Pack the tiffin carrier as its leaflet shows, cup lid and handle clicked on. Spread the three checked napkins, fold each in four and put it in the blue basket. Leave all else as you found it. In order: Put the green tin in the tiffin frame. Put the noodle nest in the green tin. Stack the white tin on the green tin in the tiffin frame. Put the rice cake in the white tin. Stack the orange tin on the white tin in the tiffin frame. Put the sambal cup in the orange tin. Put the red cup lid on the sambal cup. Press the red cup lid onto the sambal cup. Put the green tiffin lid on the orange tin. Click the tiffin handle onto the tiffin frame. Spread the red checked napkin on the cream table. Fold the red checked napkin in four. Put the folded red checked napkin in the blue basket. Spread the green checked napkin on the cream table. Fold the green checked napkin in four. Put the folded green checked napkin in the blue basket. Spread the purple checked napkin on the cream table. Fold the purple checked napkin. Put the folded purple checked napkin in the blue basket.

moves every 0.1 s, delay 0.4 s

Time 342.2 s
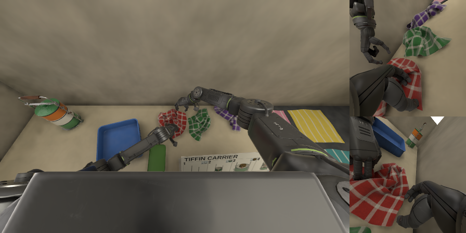C560 R507668362500600500403500524040t512513604i520566605m505566605r492534555l482532550e564588304 L493680323500600500450500413036t513484604i520437605m505436605r492466555l482467550e422621258 E500560

Lt499505504i500501501m500500502r500500498
L500501499t499507504i500500501m500499502r500500498l500500498
L500502499t499507503r500500498l500500498
Lt499505502m500500501r500500498
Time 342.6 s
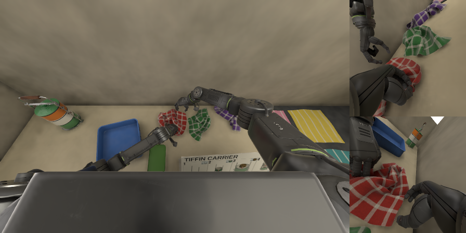C560 R507668362500600500403500524040t512513604i520566605m505566605r492534555l482532550e564588304 L493680323500600500450500413000t515461599i519449603m505449602r492466552l483467547e423621258 E500560

Lt499504501i501499501r500499499l500499499
Lt499505501m500499501l500499500
Li501498501m500498501r500499501
L499502499t499507502i500495502m500496502r500500502l500500501
Lt499509502i500492502m500494502l501502503
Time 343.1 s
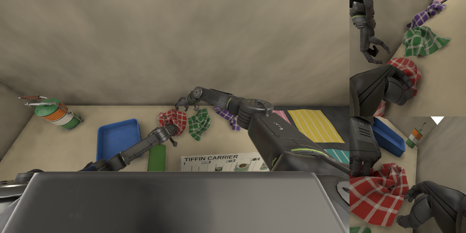C560 R507668362500600500403500524040t512513604i520566605m505566605r492534555l482532550e564588304 L493680323500600500450501413005t513468602i519451604m505449604r492466550l482466545e423621258 E500560

Lt500510502i501491501m500493501r500500502l500501505
L499502499t500510502i501491501m500493501r500500502
Lt500509501i501492501m500494501
Lt500510501r500500502
L499502498t500509501i500496501m500497501
Lt500502501i500499501m500499501r500501502
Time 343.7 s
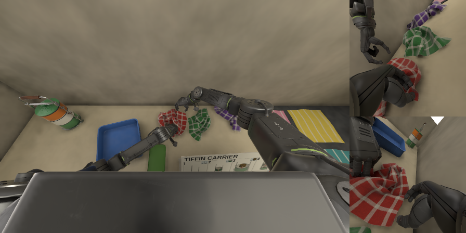C560 R507668362500600500403500524040t512513604i520566605m505566605r492534555l482532550e564588304 L493680324500600500450501413017t513474603i520444605m505444605r492466552l482467549e423621258 E500560

Lt501487498i499505499m500505499r500500501l500500499
L500502499t503471490i499513496m500513495r500500498l500500498
Lt505459479i498521493m499520491l501500498
Lt505467479i498519492m499517491l501500498
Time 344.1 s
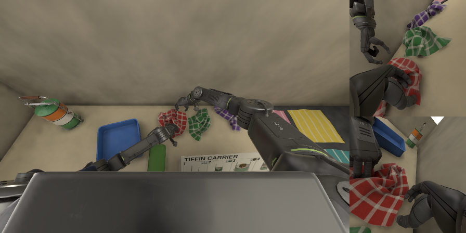C560 R507668362500600500403500524040t512513604i520566605m505566605r492534555l482532550e564588304 L493680323500600500450500413027t513481604i520441605m505441605r492466554l482467550e422621258 E500560

Lt503478487i498514495m499512495r500500498l501500498
L500501499t503484491i497511496m500509496r500500498
L500501499t501492496i498508498m501507498r500500498l500500498
Lt501499500i499503500m501503500r500500498l500500498
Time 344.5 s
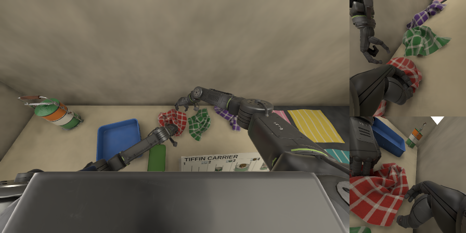C560 R507668362500600500403500524040t512513604i520566605m505566605r492534555l482532550e564588304 L493680323500600500450500413000t514459599i520450603m505451602r492466553l482467548e423621258 E500560

L499502499t500503503i500501501m501501501r500500498
Lt499506504i500500501m501499502r500500498l500500498
Lt499507504i500499501r499499498l500499498
Lt500500501i499504499m500502499l500499499
